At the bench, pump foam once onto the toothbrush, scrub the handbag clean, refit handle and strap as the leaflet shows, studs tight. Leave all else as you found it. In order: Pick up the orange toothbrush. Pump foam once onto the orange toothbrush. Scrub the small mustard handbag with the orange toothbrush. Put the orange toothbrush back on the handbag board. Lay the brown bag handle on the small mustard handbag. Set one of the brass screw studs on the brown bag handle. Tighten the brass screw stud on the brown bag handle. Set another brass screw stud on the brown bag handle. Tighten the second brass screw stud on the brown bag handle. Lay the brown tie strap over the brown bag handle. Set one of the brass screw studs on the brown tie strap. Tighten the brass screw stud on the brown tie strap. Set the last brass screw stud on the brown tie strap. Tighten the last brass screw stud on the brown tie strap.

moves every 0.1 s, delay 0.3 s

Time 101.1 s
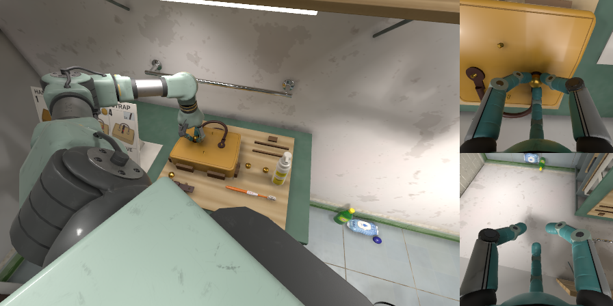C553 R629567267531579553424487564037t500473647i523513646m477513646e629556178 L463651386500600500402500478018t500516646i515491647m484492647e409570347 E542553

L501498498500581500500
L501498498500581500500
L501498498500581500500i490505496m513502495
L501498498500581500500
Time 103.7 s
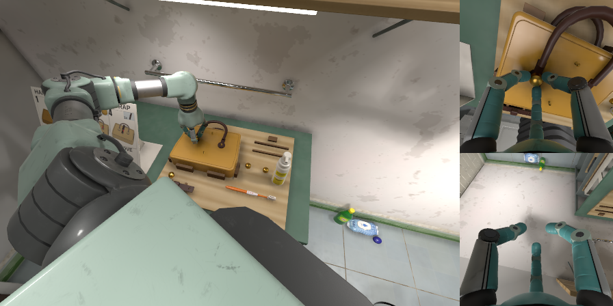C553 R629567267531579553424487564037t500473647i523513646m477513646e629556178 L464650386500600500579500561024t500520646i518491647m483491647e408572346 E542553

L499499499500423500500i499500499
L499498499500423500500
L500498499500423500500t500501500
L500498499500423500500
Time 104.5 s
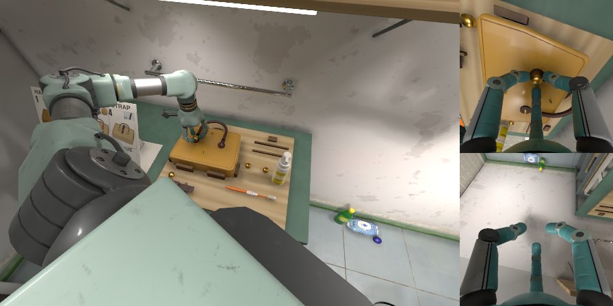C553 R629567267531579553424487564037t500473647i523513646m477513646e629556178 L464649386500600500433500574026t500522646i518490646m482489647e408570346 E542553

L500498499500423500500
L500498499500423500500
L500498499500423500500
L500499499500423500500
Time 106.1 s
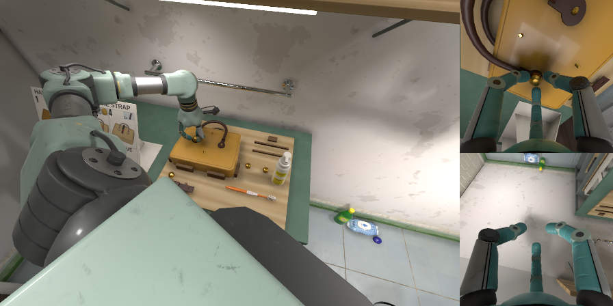C553 R629567267531579553424487564037t500473647i523513646m477513646e629556178 L464649386500600499578500437026t500522646i518490646m482489647e409569347 E542553

hold
hold
hold
Lt500495500i496502500m504503500
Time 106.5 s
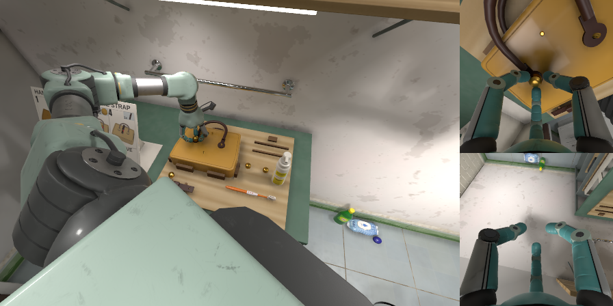C553 R629567267531579553424487564037t500473647i523513646m477513646e629556178 L464650386500600500590500457026t500522646i518490646m482489647e409569347 E542553

hold
Lt500495500m505503500
L499499499500504500500t500495500i501499500m501500500
L500499498500524500500t500499500i499501499m502501499
L500499498500548500500t500497498i494503497m507503497
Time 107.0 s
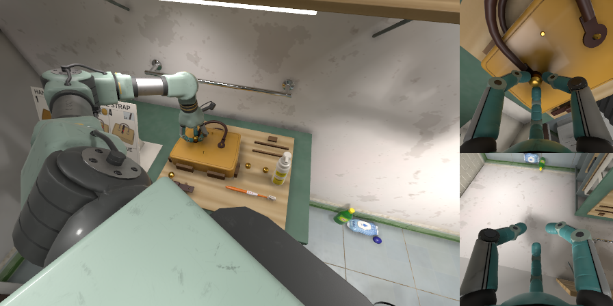C553 R629567267531579553424487564037t500473647i523513646m477513646e629556178 L464650386500600500590500457022t500518647i517491647m483491647e409569347 E542553

L499499499500568500500t500494496i489506495m511506494
L499499499500577500500t500496498i491505497m509504496
L500499499500580500500t500496498i491506496m510504496
L500499499500581500500t500495498i491506496m511503496
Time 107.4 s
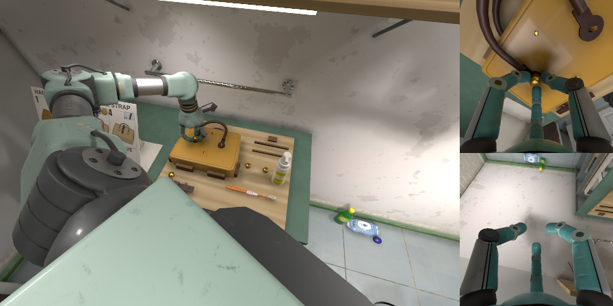C553 R629567267531579553424487564037t500473647i523513646m477513646e629556178 L464650386500600500575500433019t500516646i516490646m484492647e409569347 E542553

L500499499500581500500t500494497i490507495m512504495
L500499499500581500500
L500498499500581500500m513503494
L500498499500581500500i491506495
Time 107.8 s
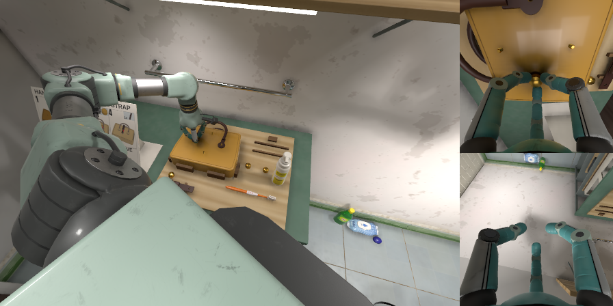C553 R629567267531579553424487564037t500473647i523513646m477513646e629556178 L464651386499600500498500400018t500516646i515491646m484493647e409570347 E542553

L500498499500581500500
L500499498500581500500
L500499498500582500500e502501501
L501499498500582500500
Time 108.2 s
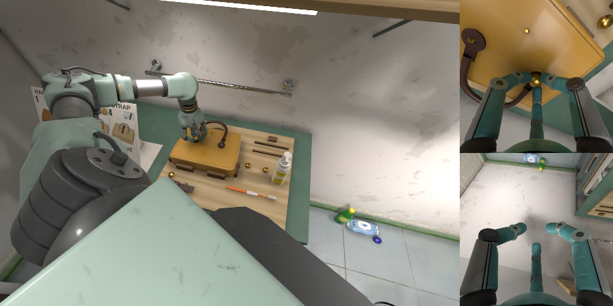C553 R629567267531579553424487564037t500473647i523513646m477513646e629556178 L464651386499600500422500438018t500516646i515492646m484493647e409570347 E542553

L501498498500581500500
L501498498500581500500
L500498498500581500500
L500498498500581500500
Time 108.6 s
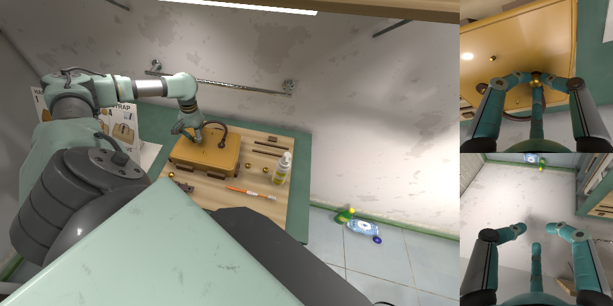C553 R629567267531579553424487564037t500473647i523513646m477513646e629556178 L463651386500600501402500521018t500516646i515492646m485493647e409570346 E542553

L500499498500581500500
L500499498500581500500
L500499498500581500500t500493497m512502495
L500498498500581500500
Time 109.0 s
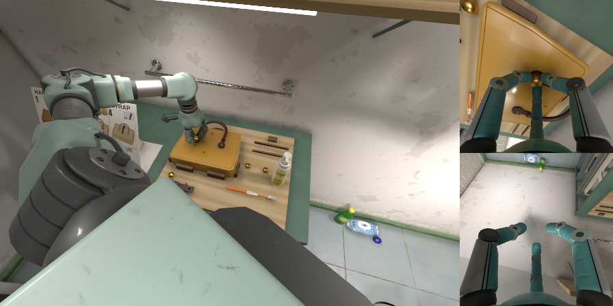C553 R633569264530579553423487563037t500473647i523513646m477513646e633558174 L466652381500600501444500583018t500517646i516492646m485493646e412572340 E542553

L500498498500581500500
L500498498500578500500
L500498498500557500500
L500498498500533500500
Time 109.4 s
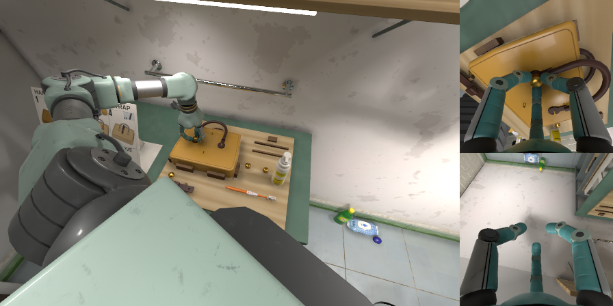C553 R633569264530579553423487563037t500473647i523513646m477513646e633558174 L466652381501600500528500596018t500516646i516492646m485492646e411573340 E542553

Li489504495m510503495
hold
hold
hold
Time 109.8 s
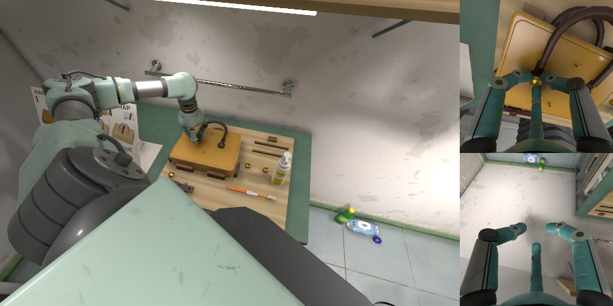C553 R633569264530579553423487563037t500473647i523513646m477513646e633558174 L466652381500600499583500556018t500516646i517492646m486492646e412573340 E542553

Lt500496499i494502498m505502498
L500498499500499500500t500501500i500501500m501500500
L500496499500492500500t500502500i501499500m499499500
L499494499500482500500t500503500i502499500m498498500
L499494499501463500500
L499495499501445500500
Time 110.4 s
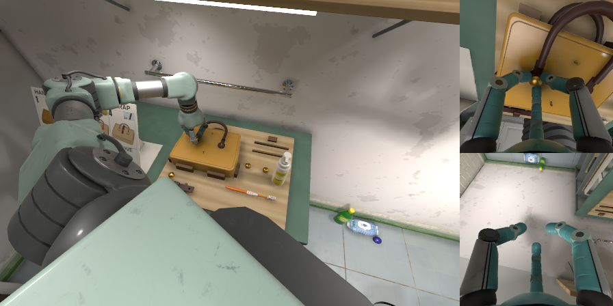C553 R633569264530579554423487563037t500473647i523513646m477513646e633558174 L466652381500600499584500554020t500517646i518492647m485492647e412573340 E542553

L500497499500432500500t500501500i500499500m498499500
L500498499500426500500t500501500
L499498499500424500500t500501500i500498500
L499499499500424500500t500501500i500499500
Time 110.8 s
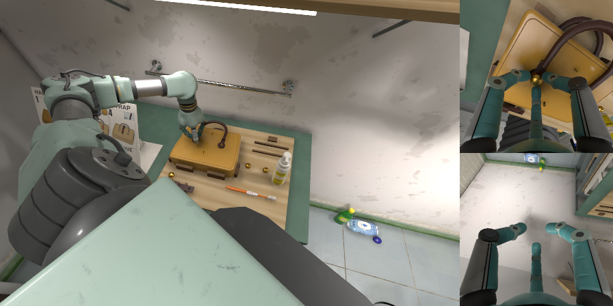C553 R633569264530579554423487563037t500473647i523513646m477513646e633558174 L466651381500600500564500577024t500520646i519491647m483490647e411572340 E542553

L499498499500423500500i500499500
L499498499500423500500
L499498499500423500500
L499499498500424500500
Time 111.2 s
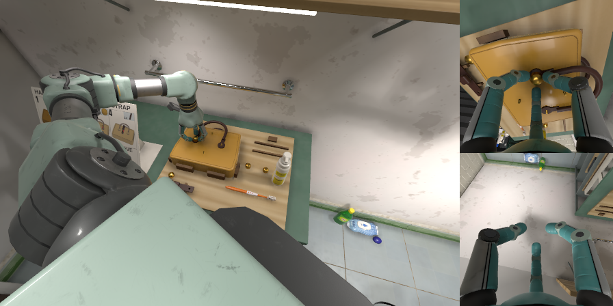C553 R633569264530579553423487563037t500473647i523513646m477513646e633558174 L466651381500600500478500598026t500521646i519490647m482490647e411572341 E542553

L500499498500424500500
L500499499500423500500
L500498499500423500500
L500499499500423500500
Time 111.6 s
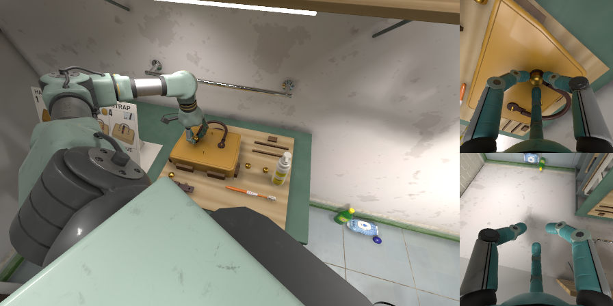C553 R633569264530579554423487563037t500473647i523513646m477513646e633558174 L466651381500600500419500558026t500521646i519489647m482490647e411571341 E542553

L500499498500423500500
L500498499500423500500
L500498499500423500500
L500498499500424500500
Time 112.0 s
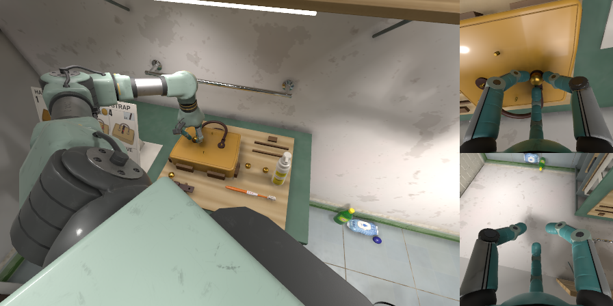C553 R633569264530579554423487563037t500473647i523513646m477513646e633558174 L466651381499600500405500469026t500521646i519489647m482490647e412571341 E542553

L500499499500424500500
L500499499500423500500
L500499499500423500500
L500498499500423500500
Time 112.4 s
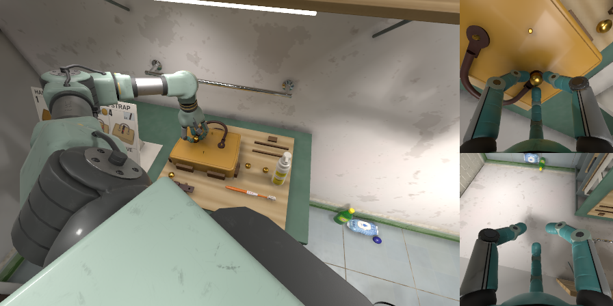C553 R633569264530579554423487563037t500473647i523513646m477513646e633558174 L466651381499600500450499413026t500521646i519489647m482490647e412570341 E542553

L500498499501423500500
L500499499501426500500
L500501499501439500500
L500504499500455500500
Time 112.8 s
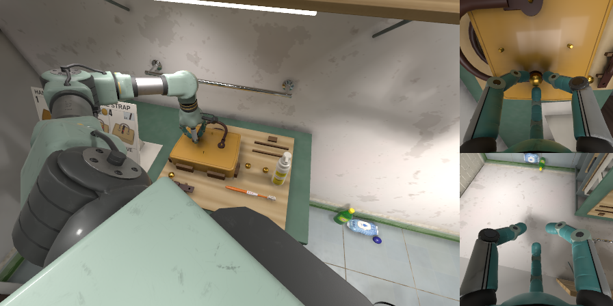C553 R633569264530579554423487563037t500473647i523513646m477513646e633558174 L466651381500600499540499409026t500521646i519489647m482490647e412570342 E542553

L500503499500474500500
hold
hold
hold
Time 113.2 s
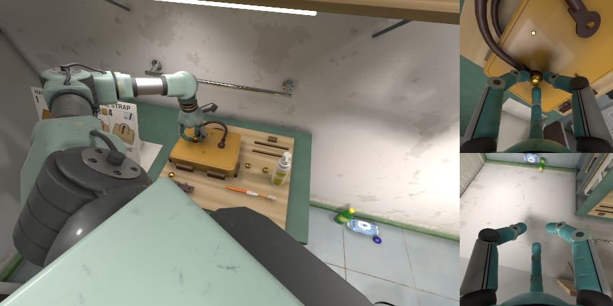C553 R633569264530579554423487563037t500473647i523513646m477513646e633558174 L466651381500600500585500448026t500521646i519490647m482490647e412570342 E542553

hold
Lt500496500i496502500m503502500
Lm504502500
Lt500496500i495502500m504502500
L499499499500504500500t500496500i500500499m501500500
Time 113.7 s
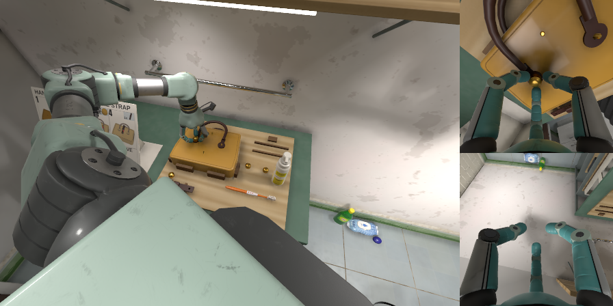C553 R633569264530579554423487563037t500473647i523513646m477513646e633558174 L466652381500600500591500458026t500521646i518490647m482490647e412570342 E542553

L500499499500521500500t500496500i500500499
L500499499500542500500t500498499i495503498m505502498
L499499499500560500500t500495497i489506495m510505495
L499499499500568500500t500495497i489507496m512506495
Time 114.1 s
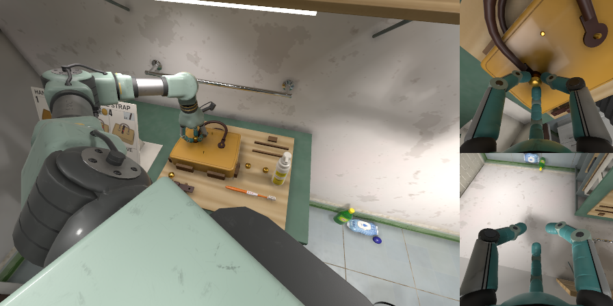C553 R633569264530579554423487563037t500473647i523513646m477513646e633558174 L466652381500600500590500457020t500517647i517490647m484491647e412570342 E542553

L499499498500571500500t500494497m512506495
L500498498500571500500t500493497i489506495m513505494
L500498498500572500500t500492496i488507494m514506493
L500498499500572500500i487507493m515506493
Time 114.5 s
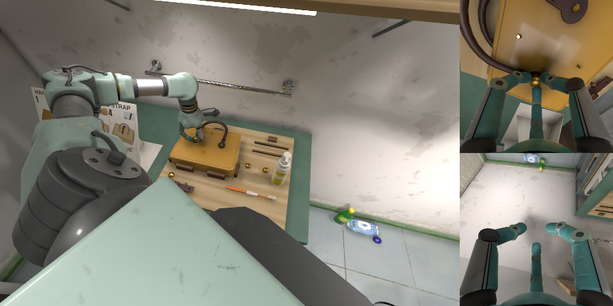C553 R633569264530579554423487563037t500473647i523513646m477513646e633558174 L466652381500600500549500413018t500516646i515491647m484492647e412571342 E542553

L500499499500572500500t500492496
L500498499500571500500
L500498499500571500500i488508494m515505493
L500498499500571500500
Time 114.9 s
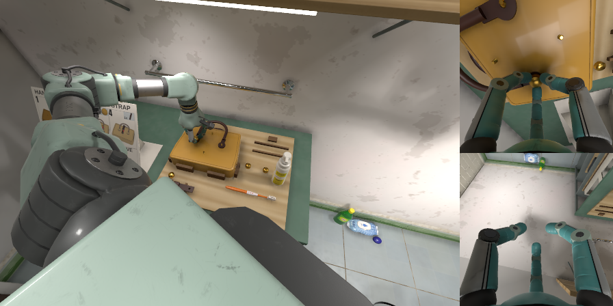C553 R633569264530579553423487563037t500473647i523513646m477513646e633558174 L466652381499600500473500404017t500515646i515491647m484492647e412571341 E542553

L500499499500572500500
L500498499500572500500
L500498499500572500500
L500498499500568500500
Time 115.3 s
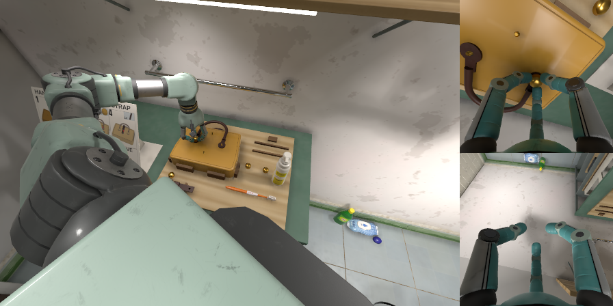C553 R633569264530579553423487563037t500473647i523513646m477513646e633558174 L466652381499600500414500450017t500516646i515492647m484492647e412571341 E542553

L500499498500550500500
hold
hold
L501498498
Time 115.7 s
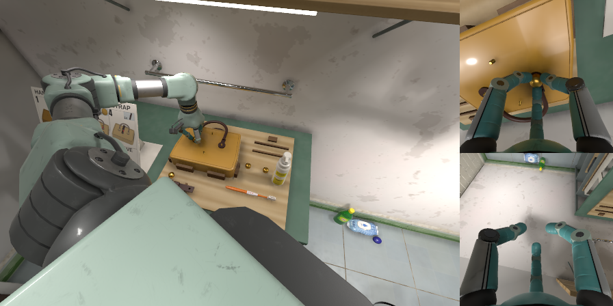C553 R633569264530579553423487563037t500473647i523513646m477513646e633558174 L466652381500600500403500524017t500516646i515492647m484492647e412572341 E542553

hold
hold
L500498498500517500500t500488495i485508492m518506491
L500498498500535500500t500488494i484508491m519506490
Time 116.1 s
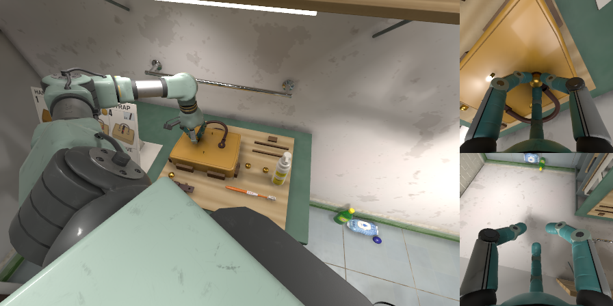C553 R633569264530579553423487563037t500473647i523513646m477513646e633558174 L466652381500600501408500539017t500516646i515492647m484492647e412572341 E542553

L500498498500550500500
L501498498500555500500
L501498498500555500500
L501498498500553500500
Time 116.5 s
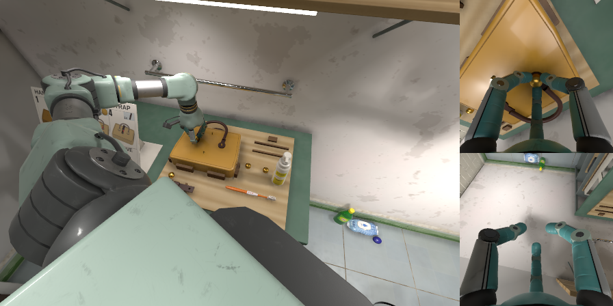C553 R633569264530579553423487563037t500473647i523513646m477513646e633558174 L466652381500600501414500551017t500516646i515492647m485492647e412572340 E542553

L501498498500549500500
L500498498500544500500
L500498498500539500500
L500498498500535500500
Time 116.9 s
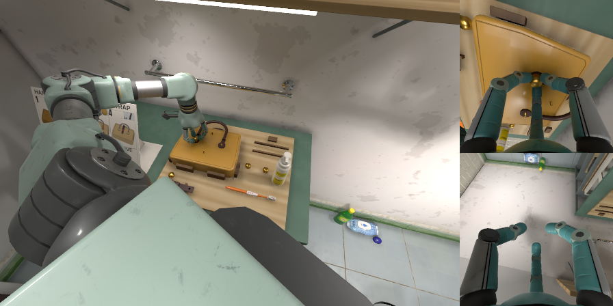C553 R633569264530579553423487563037t500473647i523513646m477513646e633558174 L466652381500600501457499590017t500516646i515492647m485492646e412573340 E542553

L501498498500532500500i486512491m520504490
L501498498500530500500
L501498498500529500500
L500498498500526500500i487514491m521502490e502499502
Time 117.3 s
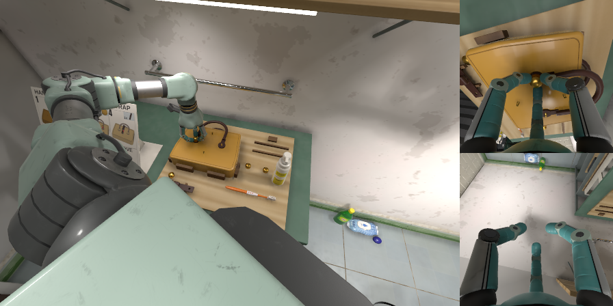C553 R633569264530579553423487563037t500473647i523513646m477513646e633558174 L466652381500600500501499600017t500516646i514490647m484494646e412573340 E542553

L500498498500521500500
L500498498500515500500t499488494i487515491m521500491
L499498498500511500500
L499498498500509500500t499488494i488517491m521499491
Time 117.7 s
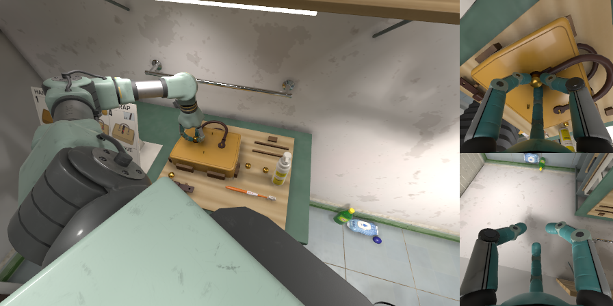C553 R633569264530579553423487563037t500473647i523513646m477513646e633558174 L466652381500600500535500594017t500516646i514489647m484495646e412573340 E542553

L499498498500508500500
L499498498500508500500t499488494i489518490m520499491
L499499499500507500500
L499499499500507500500t499488494i489519490m520499491
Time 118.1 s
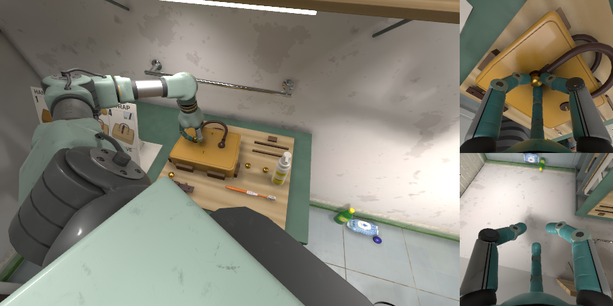C553 R629567267531579553424487564037t500473647i523513646m477513646e629556178 L464651386500600500548500588017t500516646i513488647m485494646e409571346 E542553

L499499499500507500500
L499499499500507500500
L500499499500499500500
Lt499487494i489519491m517503492
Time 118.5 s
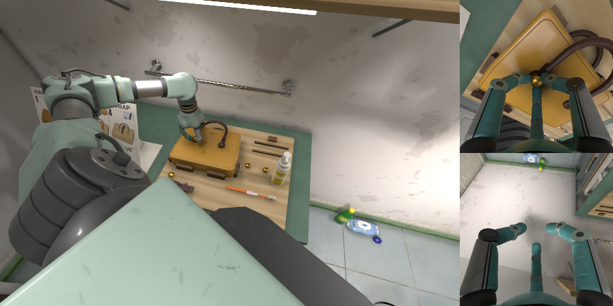C553 R629567267531579553424487564037t500473647i523513646m477513646e629556178 L464651386501600500554500584017t500516646i514489647m486493646e409571346 E542553

Lt499487494i490518491m513507493
hold
Lm511509494
Lt500491496i491509495m507506496
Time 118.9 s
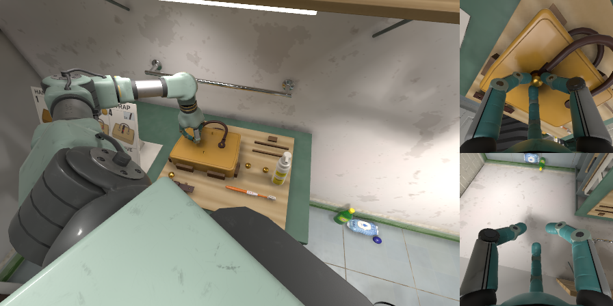C553 R629567267531579553424487564037t500473647i523513646m477513646e629556178 L464651386500600500555500584017t500517646i514490646m490488645e409571346 E542553

Lt500498499i497501499m502501499
L500499499t500501500i500496500m499500500
Lt500503500i501496500m499499500
Lt500504500i501495500m498499500
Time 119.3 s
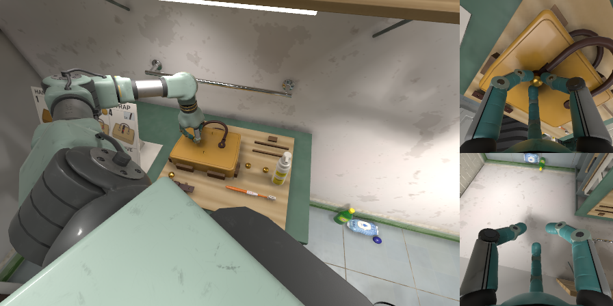C553 R629567267531579553424487564037t500473647i523513646m477513646e629556178 L464651386500600500553500584017t500517646i517496646m490488645e409571347 E542553

Li501496500m498499500
Lm498499500
hold
L500495499500499500500
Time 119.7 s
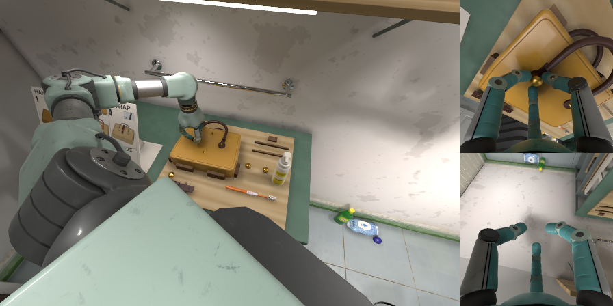C553 R629568267531579553424487564037t500473647i523513646m477513646e629556178 L464651386501600500554500584023t500520646i518491647m488486646e409571346 E542553

L501484499500497500500
L506475497500489500500m499500500
L517476492500472500500i501500500m497502500
L529484486500454500500m496503501
L538494483500441500500m496503501
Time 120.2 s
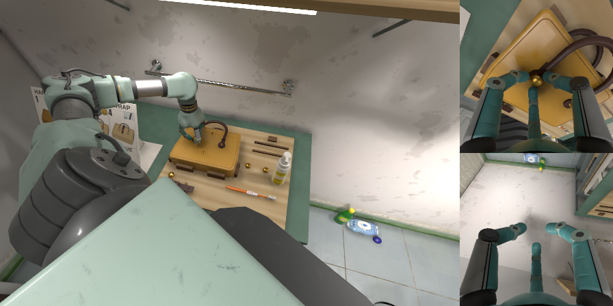C553 R629567267531579553424487564037t500473647i523513646m477513646e629556178 L464650386501600500553500585026t500521646i519489647m486485646e409571346 E542553

L542499482500435500500t500501501m497502501
L542501481500433500500t500501500m498501500
L542502481500431500500t500501500
L543502481500431500500m499500500
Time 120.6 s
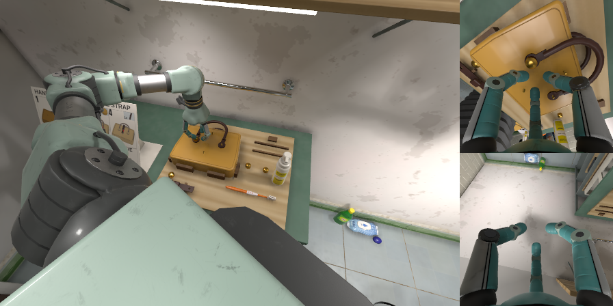C553 R629567267531579553424487564037t500473647i523513646m477513646e629556178 L471644383501600500517500599027t500521646i519489647m483488646e411571348 E542553

L543503481499429500500
L544504481499429500500
L544505480499428500500
L545506480500427500500
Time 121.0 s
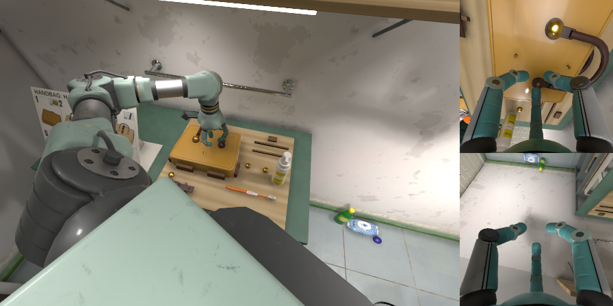C553 R629568267531579553424487564037t500473647i523513646m477513646e629556178 L484645378500600500446500584029t500523646i520489647m481489646e419576351 E542553

L545506480500426500500
L545509480500427500500
L543515481500430500500
L538522483500438500500
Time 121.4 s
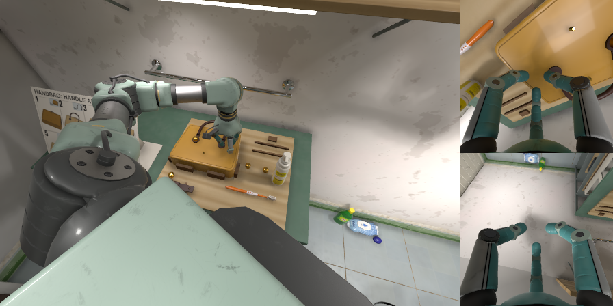C553 R629567267531579553424487564037t500473647i523513646m477513646e629556178 L498647372500600500403500523029t500523646i520489647m481489647e430580355 E542553

L529527487500453500500
L518526491500469500500
L508518495500484500500
hold
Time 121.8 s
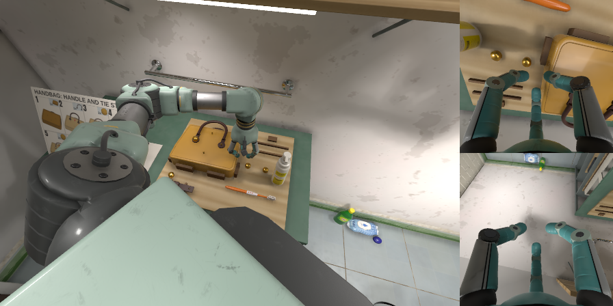C553 R629568267531579553424487564037t500473647i523513646m477513646e628556178 L513652365500600500418500443029t500523646i520489647m481489647e445586357 E542553

hold
hold
hold
hold
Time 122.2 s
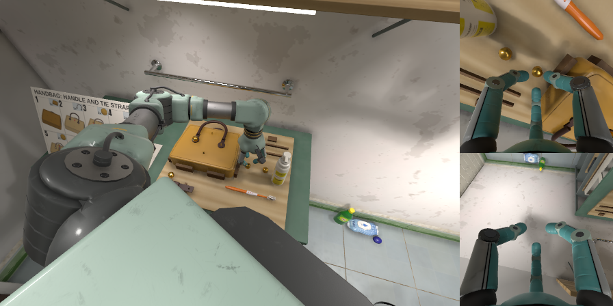C553 R629568267531579553424487564037t500473647i523513646m477513646e628556178 L517658364499600499431499428029t500523646i520489647m481489647e447589356 E542553

hold
L499499500
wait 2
L498505500
L497512500
L496517499
L497518499
L498516499501500499500
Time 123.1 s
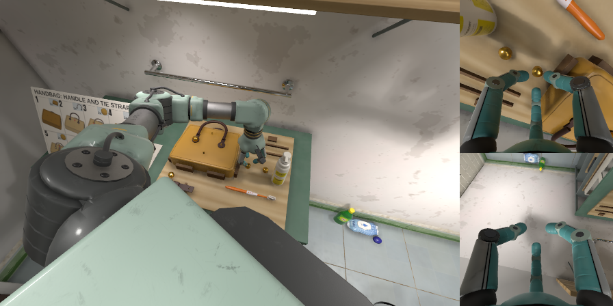C553 R629568267531579553424487564037t500473647i523513646m477513646e628556178 L517659364500600500431500428029t500523646i520489647m481489647e447589356 E542553

L499513499
L499509499
hold
hold
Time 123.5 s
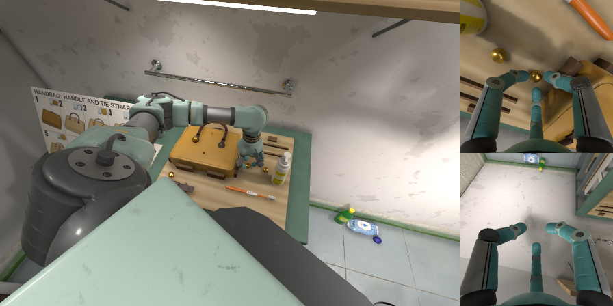C553 R629568267531579553424487564037t500473647i523513646m477513646e628556178 L516664364500600500431499428029t500523646i520489647m481489647e447592355 E542553

hold
hold
Lt500495500i495503500m504503500
hold
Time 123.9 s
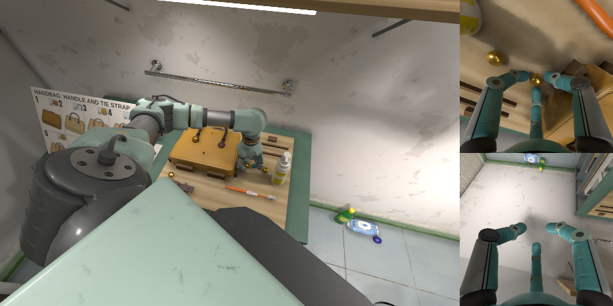C553 R629567267531579553424487564037t500473647i523513646m477513646e628556178 L516667364500600500431500428029t500523646i520489647m481489647e447593354 E542553

Lm504503500
Lt500495500i495503499m505502500
Lt500501500i499501499m505502500
Lt500498499i496503498m503502498
Lt500495497i491505496m507504496
Lt500492497i489505495m507505495
